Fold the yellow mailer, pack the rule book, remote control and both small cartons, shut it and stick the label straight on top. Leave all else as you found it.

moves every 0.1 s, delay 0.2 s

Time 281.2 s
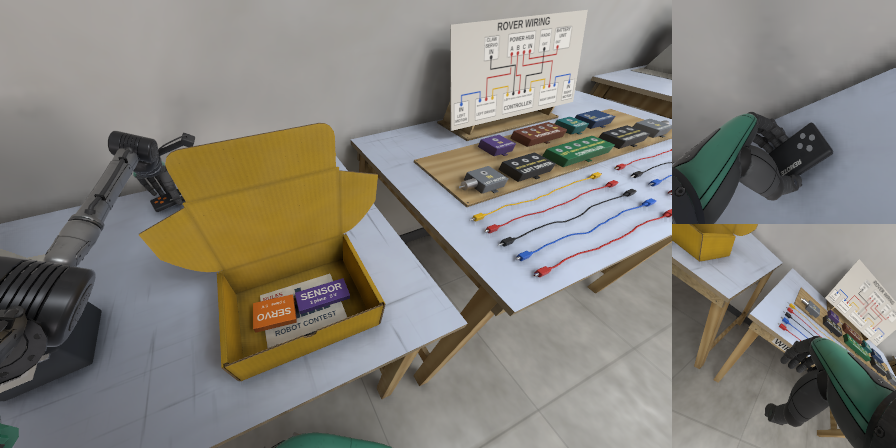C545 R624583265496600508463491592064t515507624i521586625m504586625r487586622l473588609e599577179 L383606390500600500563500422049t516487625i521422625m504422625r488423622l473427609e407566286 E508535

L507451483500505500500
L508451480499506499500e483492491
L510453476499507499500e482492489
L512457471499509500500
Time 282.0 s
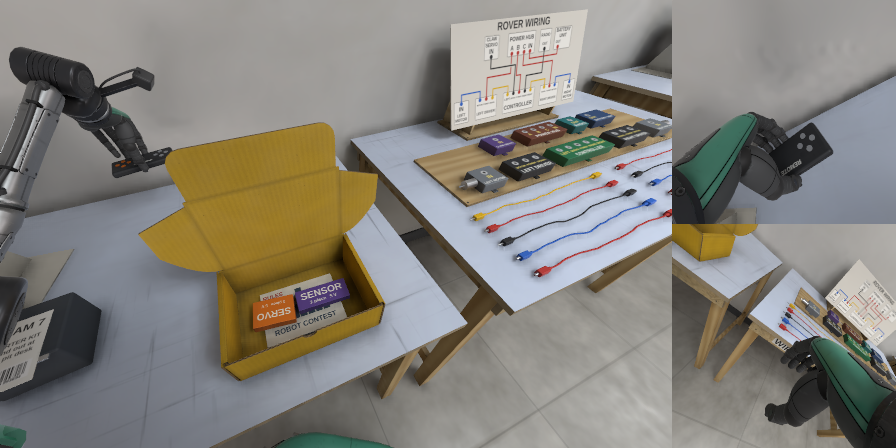C545 R624582265496600508463491592064t515507624i521586625m504586625r487586622l473588609e598577179 L389569374499600501550501414049t516487625i521422625m504422625r488423622l473427609e394561278 E508535

L510479477499507500500
hold
hold
L500500501499500499500
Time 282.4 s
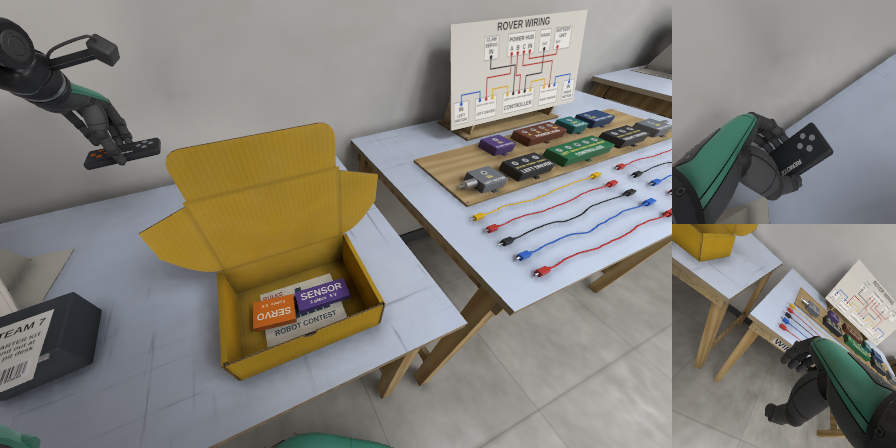C545 R624582265496600508463491592064t515507624i521586625m504586625r487586622l473588609e598577179 L395557361499600501538502408049t516487625i521422625m504422625r488423622l473427609e389560272 E508535

hold
hold
L500500499
B496496508
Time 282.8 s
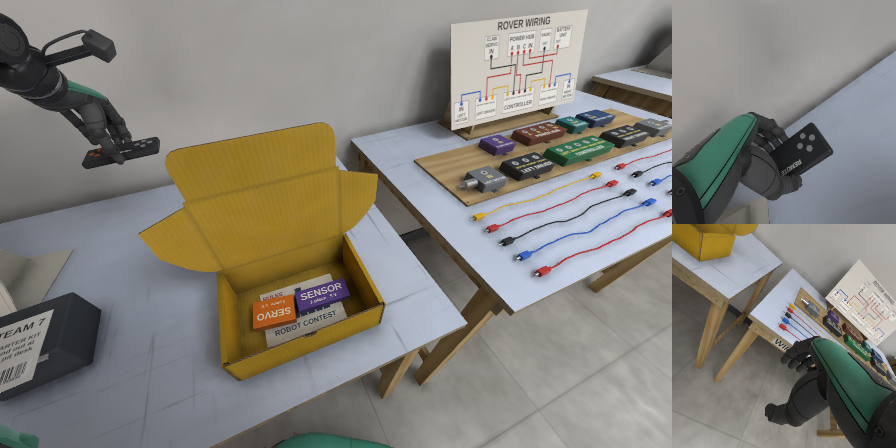C545 R624582265496600508463491592064t515507624i521586625m504586625r487586622l473588609e598577179 L395556361500600500538500407049t516487625i521422625m504422625r488423622l473427609e389560272 E508535

B490489521
B483481536
B477475549
B472469561
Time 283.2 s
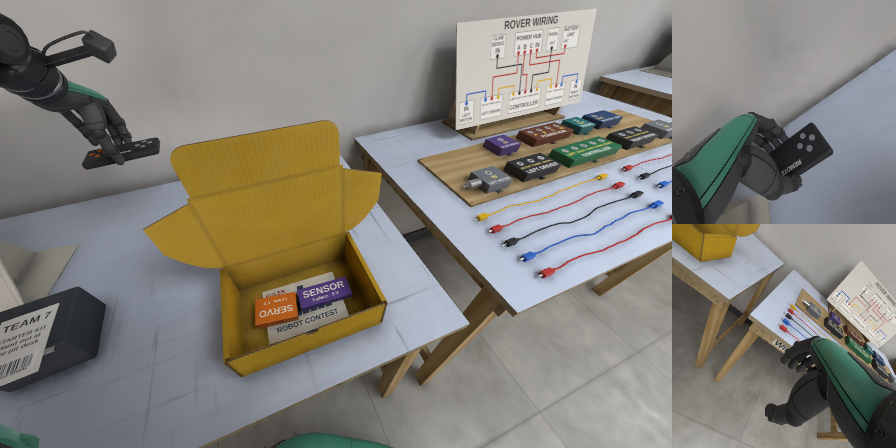C546 R624582265497600508463492592064t515507624i521586625m504586625r487586622l473588609e599577178 L395557360500600499538499407049t516487625i521422625m504422625r488423622l473427609e390560271 E508535

B468465569
B466462574
B466461575
B467462573
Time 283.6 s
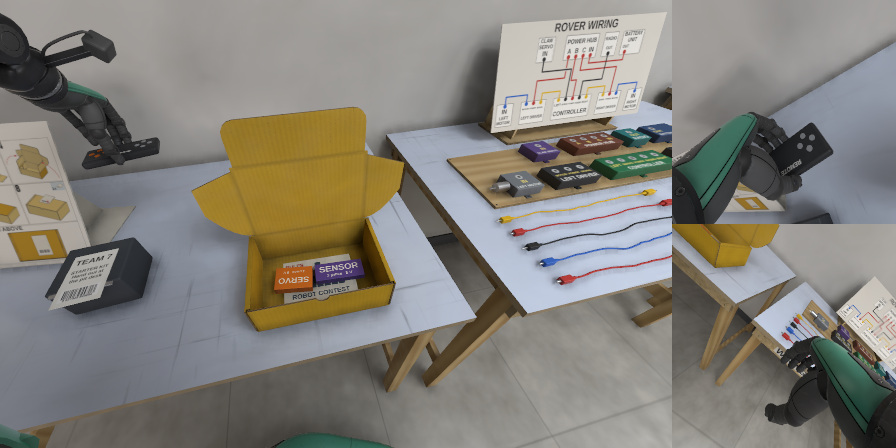C545 R624582265497600508463491592064t515507624i521586625m504586625r487586622l473588609e599577179 L395557361500600500538500407049t516487625i521422625m504422625r488423622l473427609e389560272 E508535

B469465568
B472470560
B478476548
B484483533
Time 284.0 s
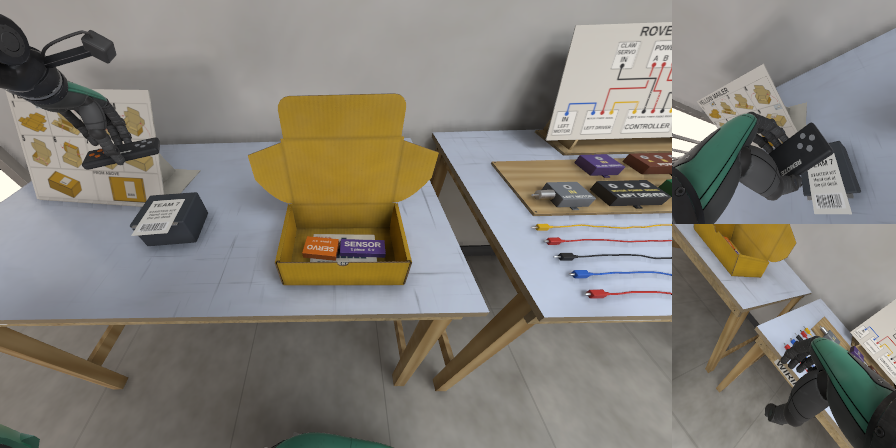C545 R623583265496600508463491592064t515507624i521586625m504586625r487586622l473588609e598577180 L395556361500600500538500407049t516487625i521422625m504422625r488423622l473427609e389560272 E508535

B491491518
hold
hold
Lt501453483m500515496
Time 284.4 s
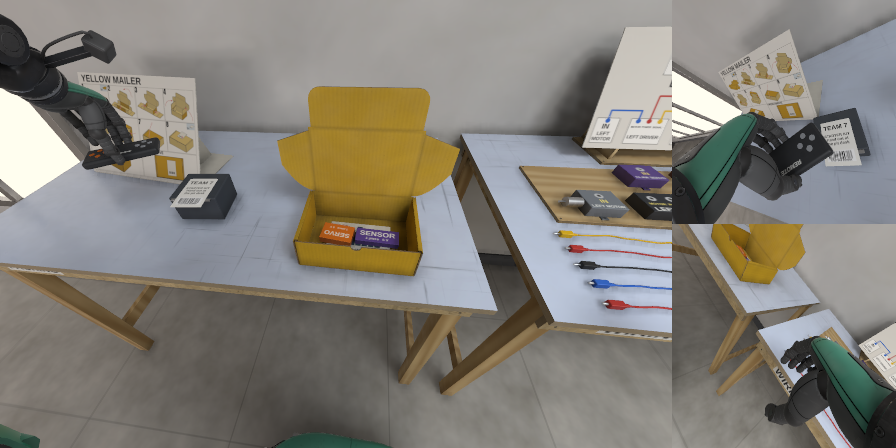C545 R623583265496600508463491592064t515507624i521586625m504586625r487586622l473588609e598577180 L395556361500600500538500407049t516487625i521422625m504422625r488423622l473427609e388560272 E508535

hold
hold
hold
hold
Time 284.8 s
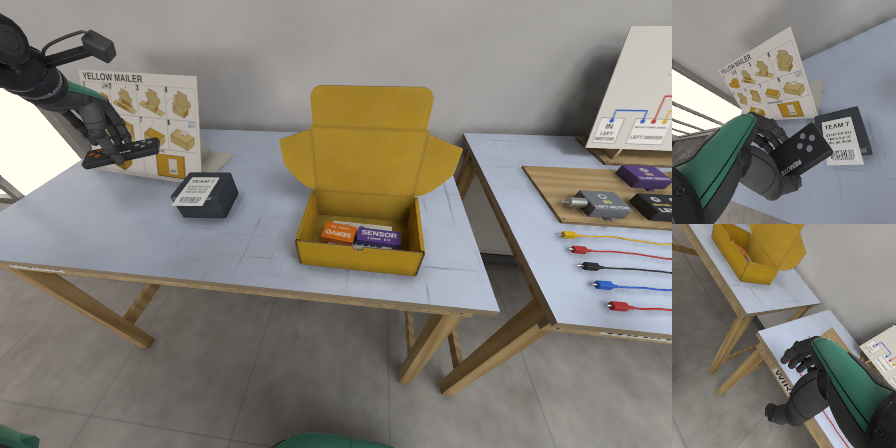C545 R624582265496600508463491592064t515507624i521586625m504586625r487586622l473588609e599577179 L395557361500600500538500407049t515486624i521422625m504422625r488422622l473427609e389560272 E508535

L504501500
L525505496500503500500
L549509492500507500500
L563512490500509500500
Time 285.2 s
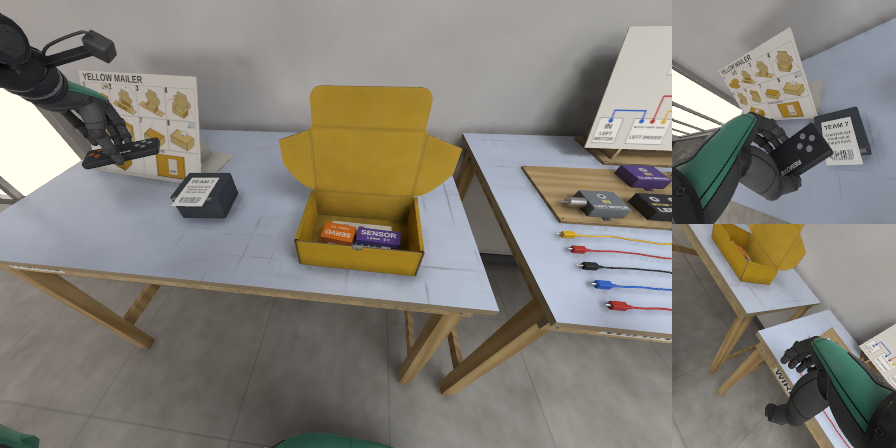C545 R624582265496600508463491592064t515507624i521586625m504586625r487586622l473588609e599577179 L396557361500600500538500407049t515486624i521422625m504422625r488422622l473427609e389560272 E508535

L564513490500509500500
L563513490500509500500
L563513489499509500500
L564513489499509499500
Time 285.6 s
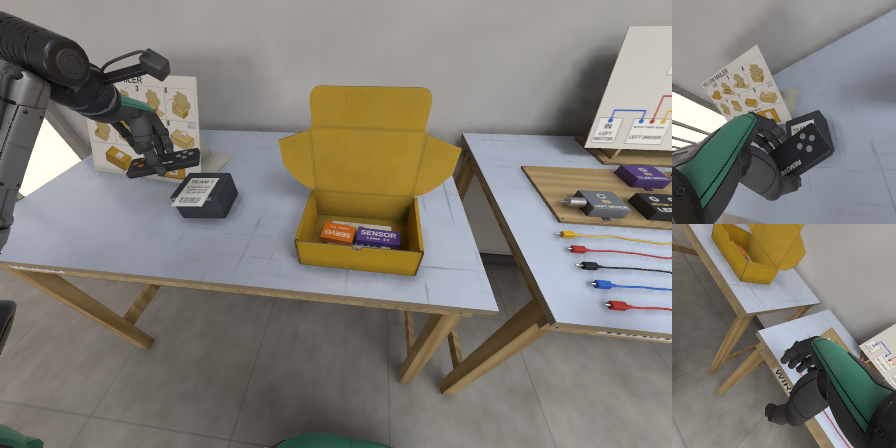C545 R624583265496600508463491592064t515507624i521586625m504586625r487586622l473588609e598577179 L419561357500600501527501404049t515486624i521422625m504422625r488422622l473427609e393566274 E508535

L564513490500508499500
L563513490500508499500
L563512490500509500500
L563513490499509500500
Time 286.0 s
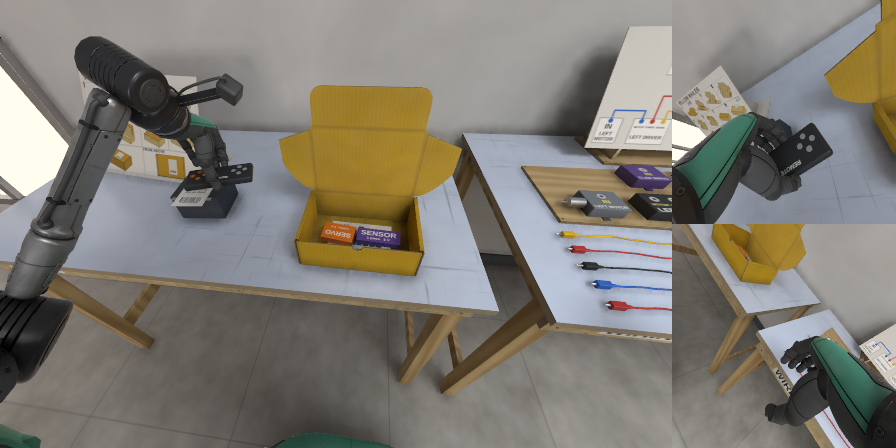C545 R624582265496600508463491592064t515507624i521586625m504586625r487586622l473588609e598577179 L445567352500600500515500401049t515486624i521422625m504422625r488422622l473427609e402571279 E508535

L563513490500509499500
L563513490500509499500
L563512490500509499500
L563512490500508500500e535503511
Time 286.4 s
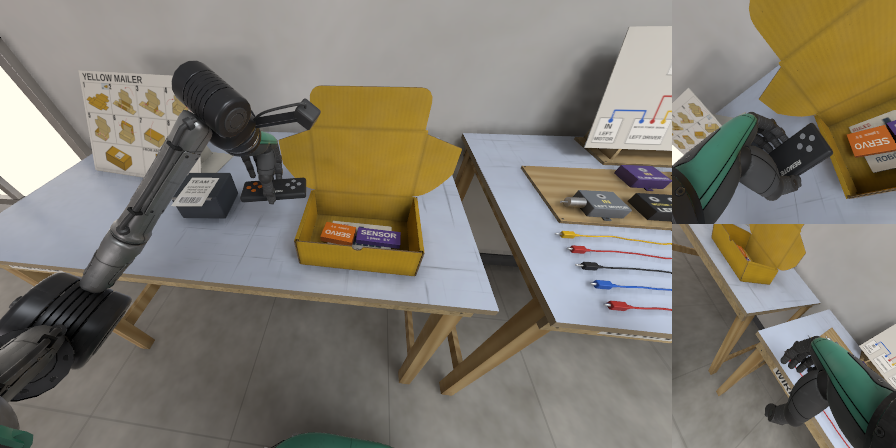C545 R624582265497600508463491592064t515507624i521586625m504586625r487586622l473588609e598577179 L471573348500600500503500400049t515486624i521422625m504422625r488422622l473427609e415575285 E508535

L561514491500508500500e534502509
L553522501500507499500t503453483e530503505
L542532512500506499500e523505501
L523542515
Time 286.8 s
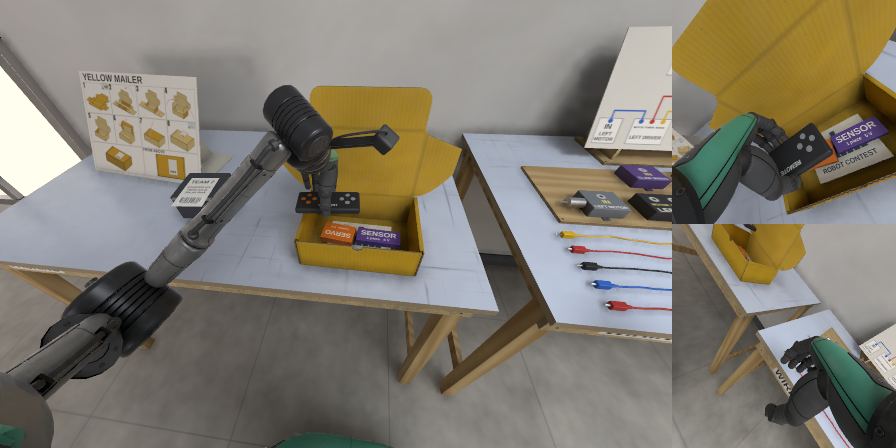C545 R624583265497600508463491592064t515507624i521586625m504586625r487586622l473588609e598577179 L497578344499600500491500400049t515486624i521422625m504422625r488422622l473427609e430577289 E508535

L508547512
L500541506
L498531502
L498517500
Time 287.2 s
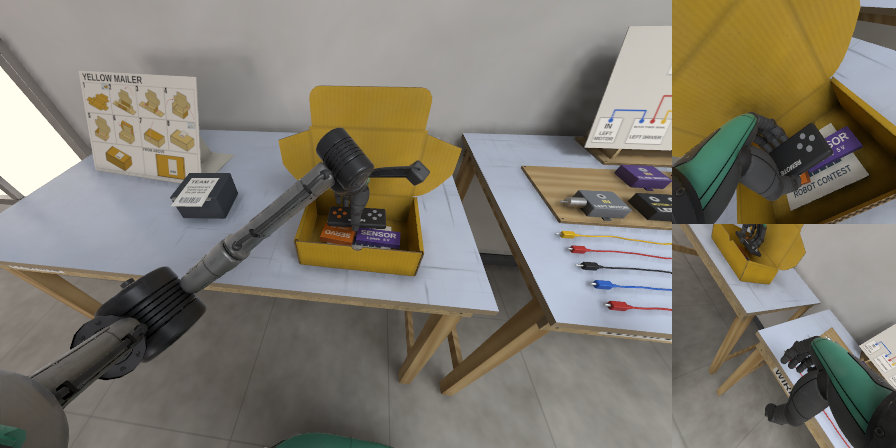C545 R623583265496600508463491592064t515507624i521586625m504586625r487586622l473588609e598577179 L509594349500600500485499401049t515486624i521422625m504422625r488422622l473427609e436580288 E508535

hold
hold
hold
hold
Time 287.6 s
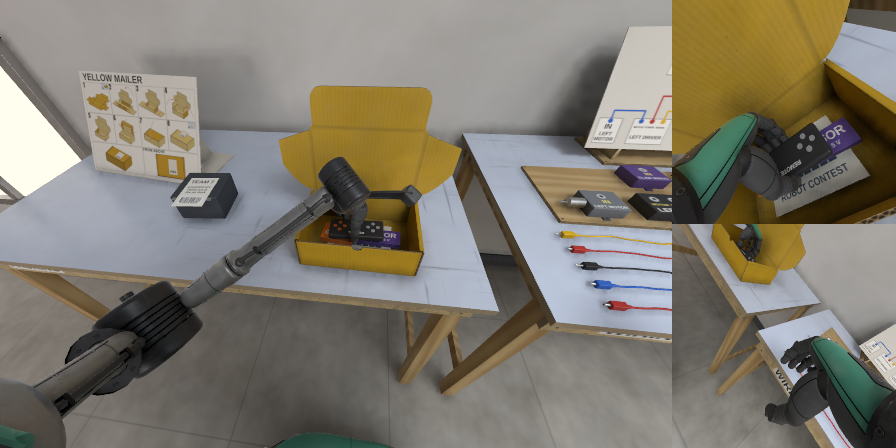C545 R624583265496600508463491592064t515507624i521586625m504586625r487586622l473588609e598577179 L509602349500600500485500401049t515486624i521422625m504422625r488422622l473427609e435583285 E508535

hold
L499499500
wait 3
L500501500
L500503500
L500505500
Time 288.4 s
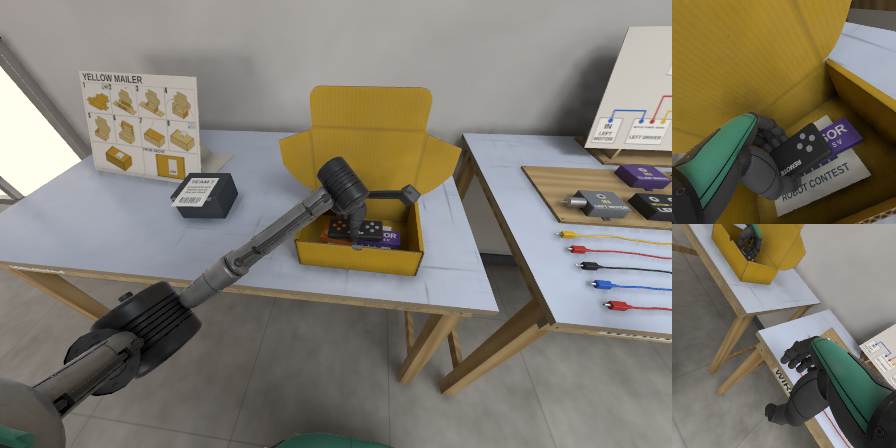C545 R624583265496600508463491592064t515507624i521586625m504586625r487586622l473588609e598577179 L509602350500600500486500401049t515486624i521422625m504422625r488422622l473427609e434583285 E508535

L500505500
L500499500
hold
hold
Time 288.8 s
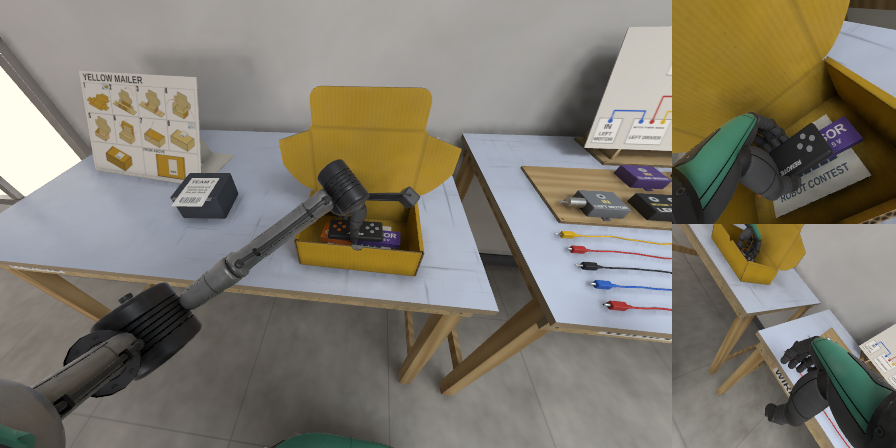C545 R624583265496600508463491592064t515507624i521586625m504586625r487586622l473588609e598577179 L509603350500600500486500401049t515486624i521422625m504422625r488422622l473427609e434583285 E508535

hold
hold
hold
L499500500t502465491i499519496m500511497r500505499
Lt500490499i500506499m500503499r500502500
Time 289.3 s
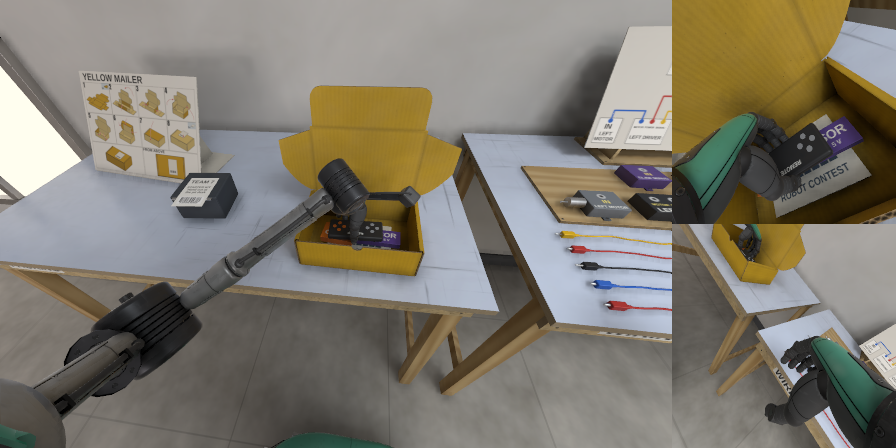C545 R624583265496600508463491592064t515507624i521586625m504586625r487586622l473588609e598577179 L509603350500600500486500401049t515486624i521422625m504422625r488422622l473427609e434583285 E508535

Lt500501500i500499500m500499500r500499500l500499500
Lt500501500i500499500m500499500r500498500l500498500
Lt500501500i500498500m500498500r500498500l500497500
Lt500501500i500498500m500497500r500497500l500497500
Lt500505499i500494500m500494500r500494500l500493500
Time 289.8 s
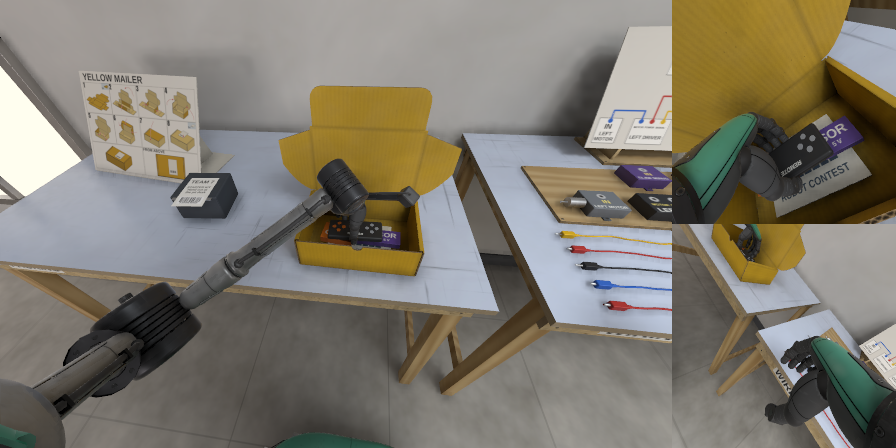C545 R624583265496600508463491592064t515507624i521586625m504586625r487586622l473588609e598577179 L509603350500600500486500401054t516490625i521420625m504421625r488421622l473426609e434583285 E508535

Lt499508499i500489500m500490500r500489500l500485500
Li500491500l500487499
Lt499503501i500497500m500497500r500496500
Lt500500501l500498499
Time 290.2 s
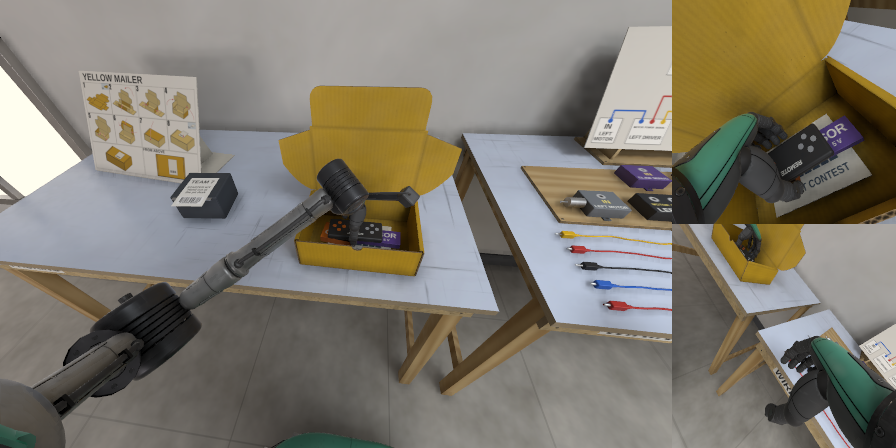C545 R624583265496600508463491592064t515507624i521586625m504586625r487586622l473588609e598577179 L509603350500600500486500401069t515496624i521411626m504412625r488412622l473412609e434583285 E508535

Lt500498501
Lt500498500l499496499
hold
hold
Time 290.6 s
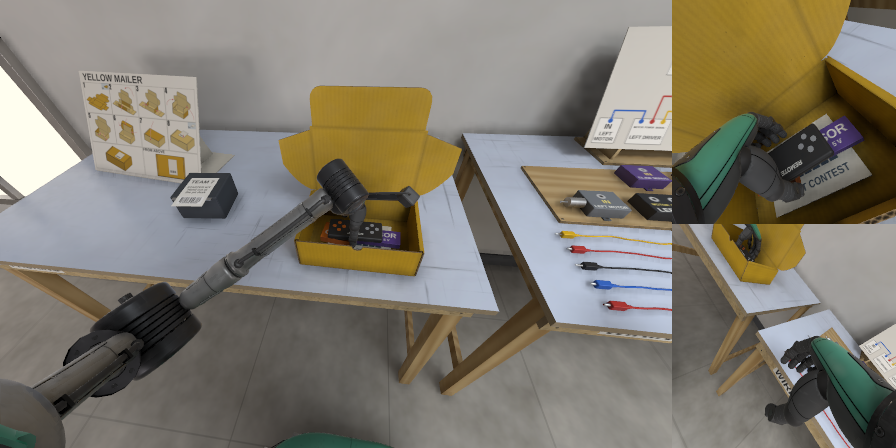C545 R624583265496600508463491592064t515507624i521586625m504586625r487586622l473588609e598577179 L509603350500600500486500401071t515496625i521410626m504411625r488410622l473412609e434583285 E508535

L501481499
L501463499
L501455496
L500459492
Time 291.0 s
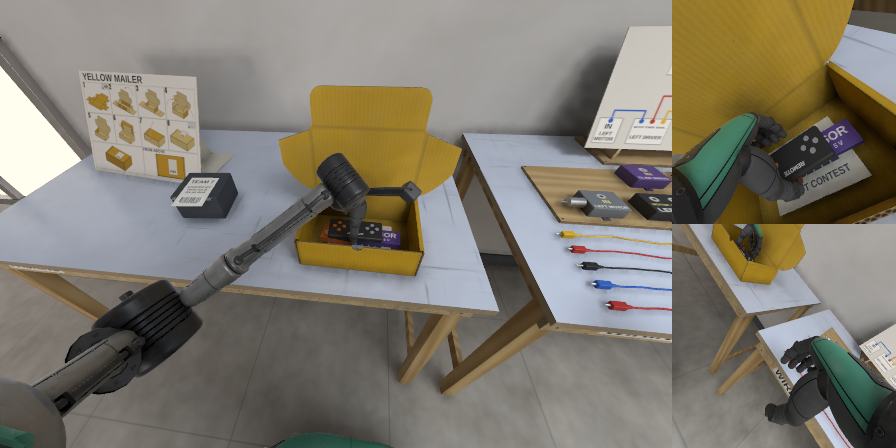C545 R624583265496600508463491592064t515507624i521586625m504586625r487586622l473588609e598577179 L509598349500600500486500401070t515495625i521410626m504411625r488410622l473408608e435582285 E508535

L498463482
L497469474
L497481480
hold
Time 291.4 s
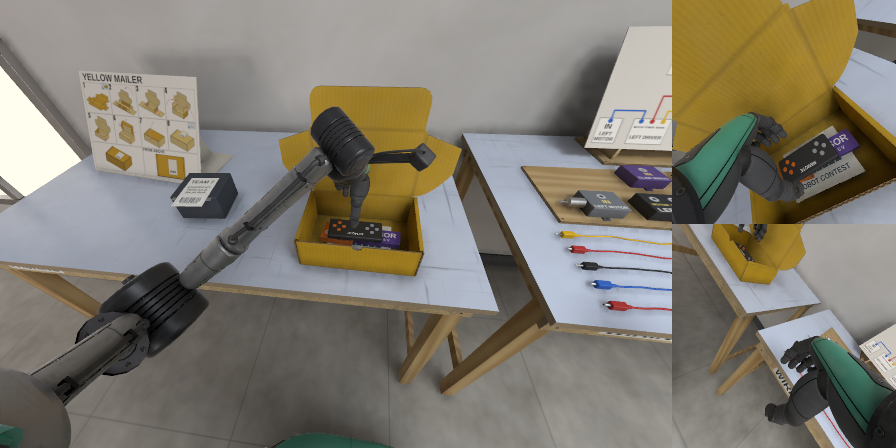C545 R624583265496600508463491592064t515507624i521586625m504586625r487586622l473588609e598577179 L509582344500600500486500401070t515495625i521410626m504411625r488410622l473408608e437578290 E508535

hold
hold
hold
hold
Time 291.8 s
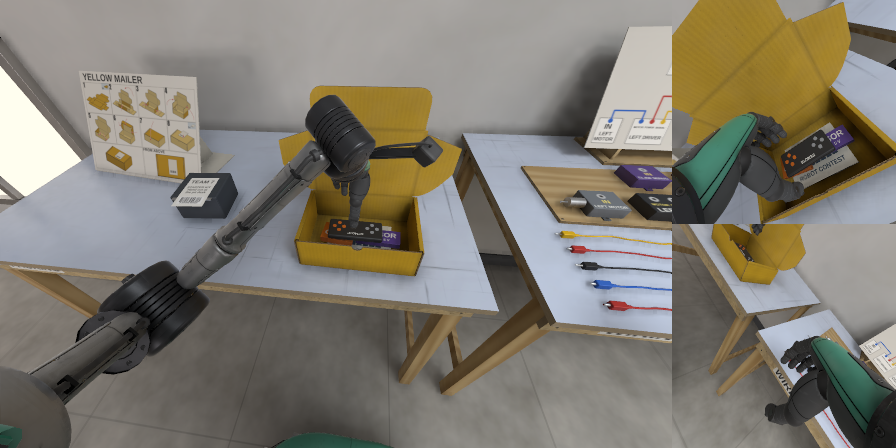C545 R624583265496600508463491592064t515507624i521586625m504586625r487586622l473588609e598577179 L508579341500600500485500401070t515496625i521410626m504411625r488410622l473408608e437578290 E508535

R500497499 L500497499
R500490499e499498505 L500490499e504493496
R500482500501500500500e498493507 L500480499e507486490
R500475499e499486507 L499473499501500500500e509480488
R499472498e502483507 L499472498e511480489
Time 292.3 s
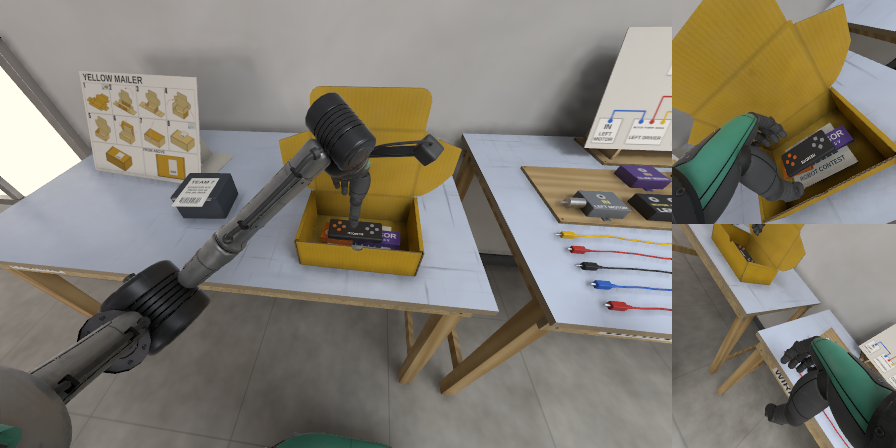C545 R624582265496600508463491592064t515507624i521586625m504586625r487586622l473588609e598578180 L508578341500600500485500401070t515496625i521410626m504411625r488410622l473408608e438578290 E508535

R499474500e502482506 L499475500e509481490
R500478501e501481503 L500479501e507480490
R500480501e500481502 L500481501e506480490
R500480500e500482502 L500482500e506481490
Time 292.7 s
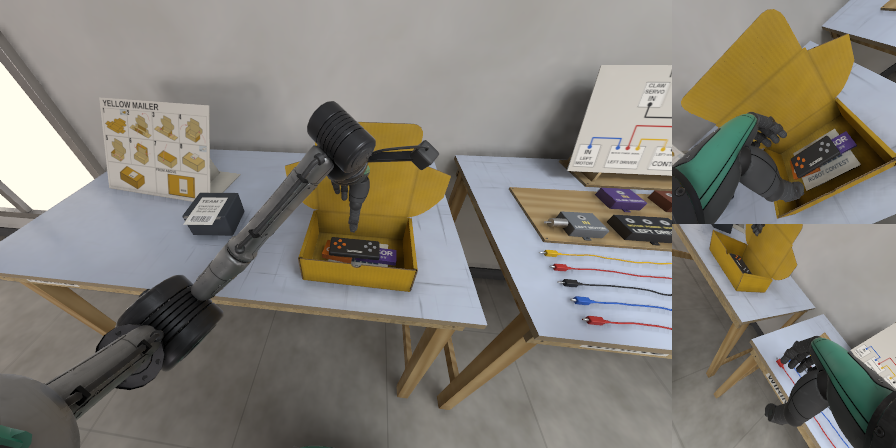C542 R624582270496600509463490592064t515507624i521586625m504586625r487586622l473588609e599583188 L509578346500600501485501401070t515496625i521410626m504411625r488410622l473408608e443581291 E508535

R500483500e498483502 L500484500e507483489
R500490500499500500500e496487502 L500491500499500500500e507488488
L500498500e505496491
L500502500e503501497
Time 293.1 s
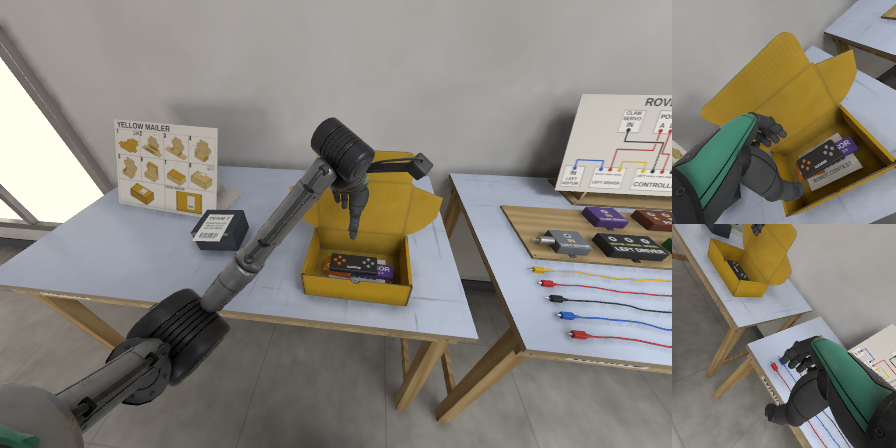C540 R625585274496600509463490592064t515507624i521586625m504586625r487586622l473588609e600586193 L510581350500600501485501401070t515496625i521410626m504411625r488410622l473408608e446583291 E508535

Le501502500
hold
hold
Rt503502501i500503500
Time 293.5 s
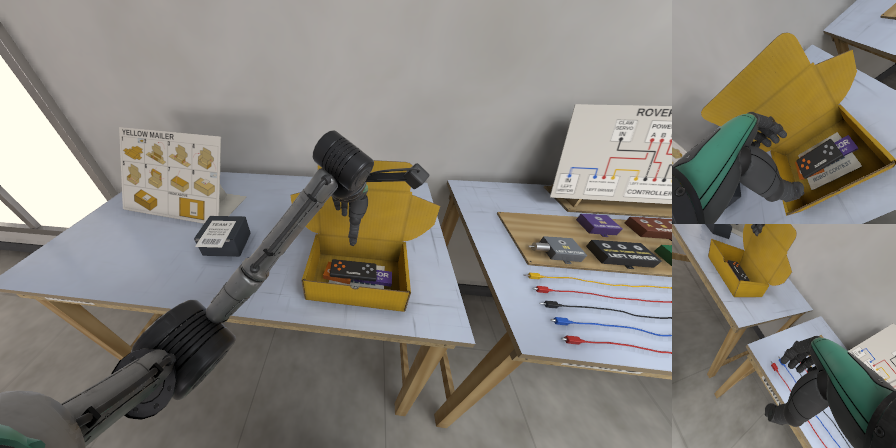C540 R625587275496600508463491592064t515507624i521586625m504586625r487586622l473588609e599587194 L510583351500600499485499401070t515496625i521410626m504411625r488410622l473408608e448585289 E508535

Rt528517500i501512499m500509501r500504500l500501500
Rt550541488i503535490m500527500r499517500l498506498
Rt549563470i504544480m500549490r497534494l493518491
Rt520571456i504535480m500552478r496546481l490524485
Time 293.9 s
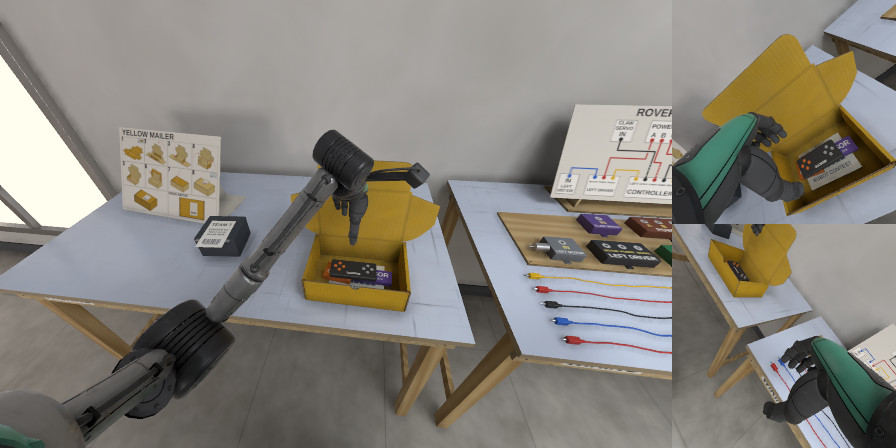C540 R625587275496600508463491592063t524511625i521590625m504589626r487587622l472589609e599587194 L510583351500600500485500401070t515496625i521410626m504411625r488410622l473408608e448585289 E508535

Rt490557462i502519486m501536478r496537478l490529477
Rt484532478i501509492m501514488l494519484
Rt487513491i501507493m500505495r499509492l497509491
Rt493504499r500503497
